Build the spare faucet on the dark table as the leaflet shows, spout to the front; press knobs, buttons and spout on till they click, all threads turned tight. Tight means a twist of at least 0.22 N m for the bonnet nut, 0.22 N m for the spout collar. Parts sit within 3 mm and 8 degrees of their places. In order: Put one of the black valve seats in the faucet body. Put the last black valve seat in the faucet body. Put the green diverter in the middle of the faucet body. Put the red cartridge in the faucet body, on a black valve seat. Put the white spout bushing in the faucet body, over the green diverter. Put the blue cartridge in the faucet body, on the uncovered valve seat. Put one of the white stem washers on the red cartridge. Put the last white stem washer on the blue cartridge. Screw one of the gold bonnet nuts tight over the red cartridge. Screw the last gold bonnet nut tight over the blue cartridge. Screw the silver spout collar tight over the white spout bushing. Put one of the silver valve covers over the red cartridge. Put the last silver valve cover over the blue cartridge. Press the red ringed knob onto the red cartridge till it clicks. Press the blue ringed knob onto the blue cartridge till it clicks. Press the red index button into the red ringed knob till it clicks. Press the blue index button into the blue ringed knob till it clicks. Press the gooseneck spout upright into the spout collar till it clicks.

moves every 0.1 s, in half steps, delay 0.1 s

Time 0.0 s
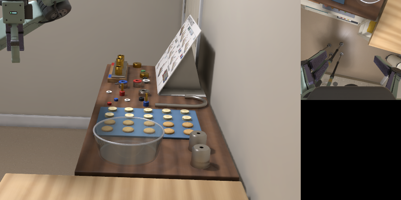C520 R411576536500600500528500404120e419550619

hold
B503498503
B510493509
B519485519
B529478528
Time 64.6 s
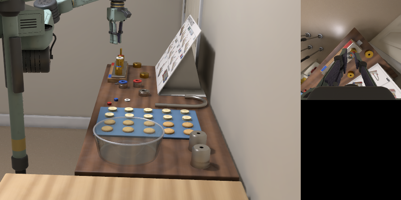C520 R462609765500600499570501571020e393571711

R504516506
hold
hold
R503500499
hold
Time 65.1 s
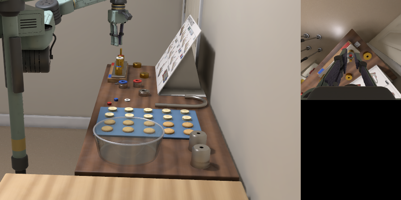C520 R462611766500600500570500571020e394573711

hold
hold
R510500491
R517502483
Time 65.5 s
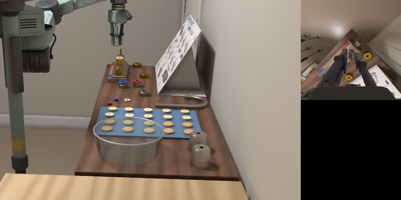C520 R462611766500600500570500571020e394573711

R523502476
R523502478
R515502486
R506504496
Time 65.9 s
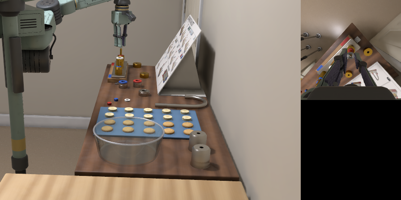C520 R467612762500600500570500571020e395573711

R500508500
R500510500
R500512500
R498510499
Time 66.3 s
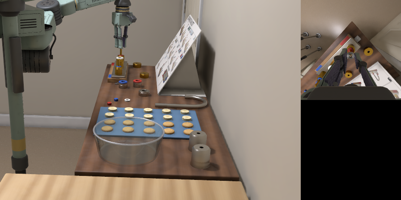C520 R467613761500600500570500571020e395573711

R498508499
hold
hold
hold
R500506500
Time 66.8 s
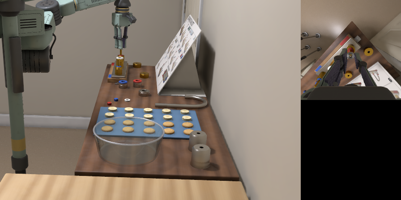C520 R467614761500600500570500571020e395574711

R501504503
hold
R499504502
R497504501
hold
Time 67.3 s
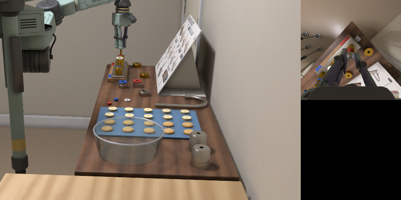C520 R467614761500600500570500571020e395574711

R498504499
hold
R499504497
hold
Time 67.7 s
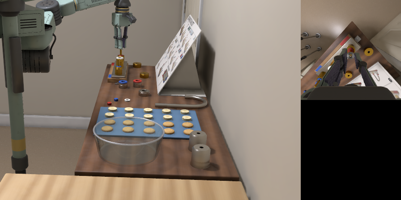C520 R467614761500600500570500571020e395574711

R501506498
R502504501
R504502501
R501500503
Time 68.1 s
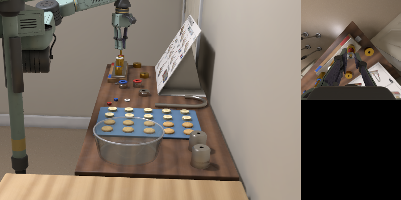C520 R467614761500600500570500571020e394574711

hold
R497500501
hold
hold
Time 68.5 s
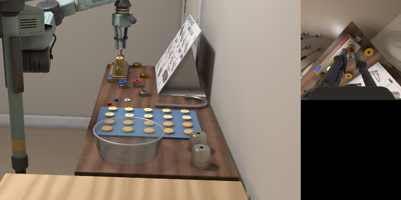C520 R467614761500600500570500571020e395574711

hold
R500514500
R500526500
R500534500
R500532500
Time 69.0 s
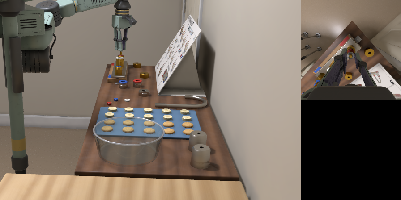C520 R467617761500600500570500571020e394575712

R500520500
hold
hold
R500500500500500500513
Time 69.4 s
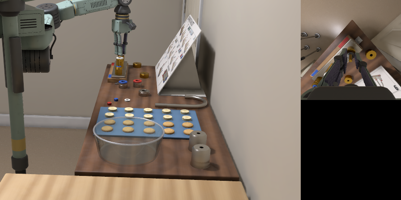C520 R467621761500600500570500571020e393577712

hold
hold
hold
hold
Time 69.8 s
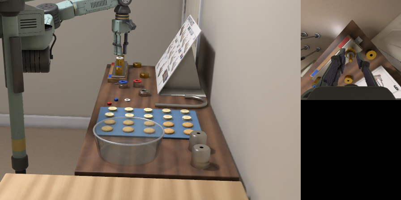C520 R467621761500600500570500571034e393577712

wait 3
R500480500
R501462498
R501452496
R503456492500500500503
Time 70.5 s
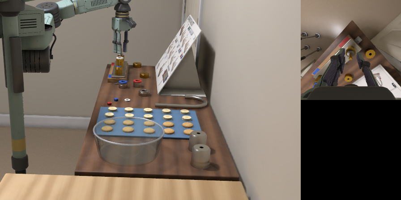C520 R467618761500600500570500571033e394575712

R509470474500498500500
R519484452500494500500
R531498424500492500500
R538504403500488500500
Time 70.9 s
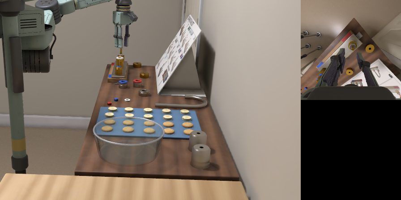C520 R469611756500600500569500572033e394572711

R542510387500484500500
R543514379498482499500
R541516377498482499500
R538516375497482501500
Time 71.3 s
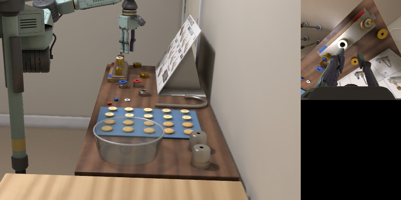C520 R477613734500600501561499579036e392571710

R533516372497482501500
R525516369498480499500
R518516371498480499500
R511516372498482499500
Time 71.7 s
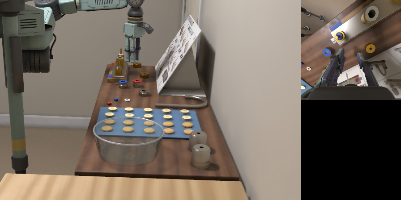C520 R484616708500600501550500586036e395568710

R505516370498482499500
R499516370498480499500e528500499
R491516368498480499500e535512504
R486518370498482499500e538504501
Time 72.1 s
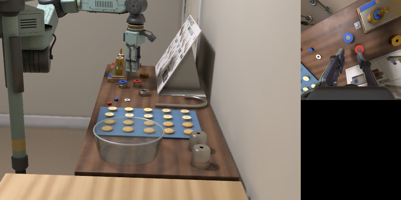C520 R485619682500600501538499592036e399565708

R484520376497486501500e548508502
R485522387497488501500e556518503
R487526404498492499500e553516500
R492526432498496499500
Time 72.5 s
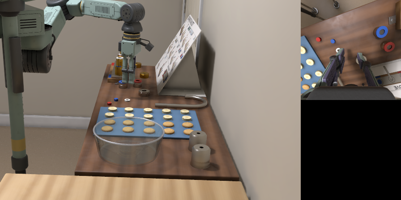C520 R482624656500600501528500596036e409567709

R494526462
R499526485
R501518498
R500506500
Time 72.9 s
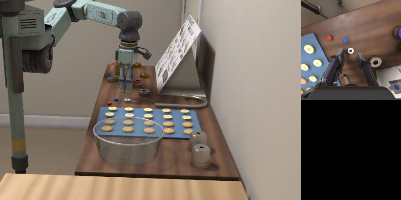C520 R481629647500600500526500597036e415568708

hold
hold
hold
R500510500
R500522500
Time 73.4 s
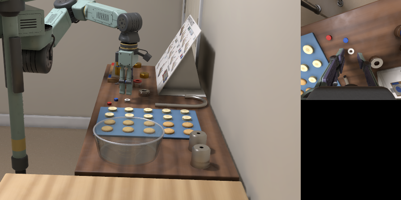C520 R481630647500600500526500597036e414569709

R500532500
R502534501
R500528500
R500520500
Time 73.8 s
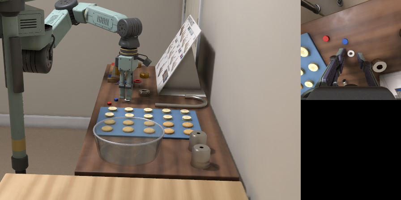C520 R481635647500600500526500597036e415571709

R498510499
hold
R500500500
R502500501500498500478
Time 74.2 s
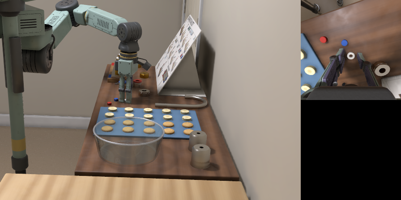C520 R480638647500600500526500597036e415572709

hold
R500500500
hold
hold
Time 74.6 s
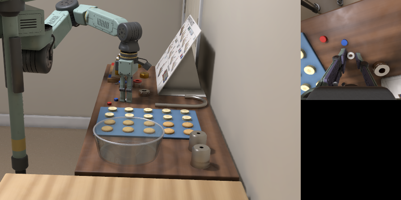C520 R481638647500600500525500597022e416572709

hold
hold
hold
R500482500
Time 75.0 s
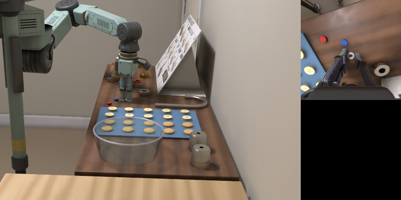C520 R481638647500600500525500597020e415572709

R499462504
R496444518
R490436535
R484438558
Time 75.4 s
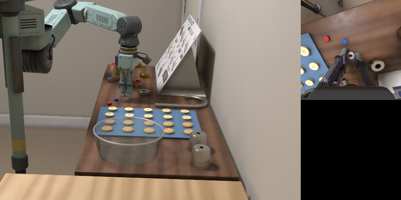C520 R480631648500600500525500597020e413569709

R477444577
R472456596
R468462610
R465468617
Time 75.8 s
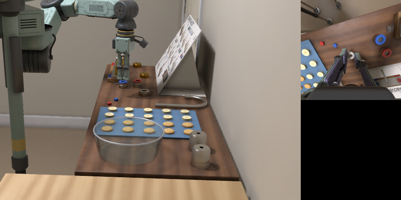C520 R476620663500600499525501597020e399569710

R465470617
R466472615e434496488
R467472618e438484483
R466474613e452488485
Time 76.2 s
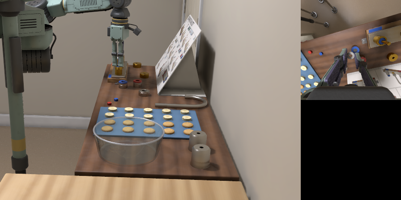C520 R469613686500600499525501597020e383572709

R470480602e465502492
R477490583
R483500562
R492510535e491500497
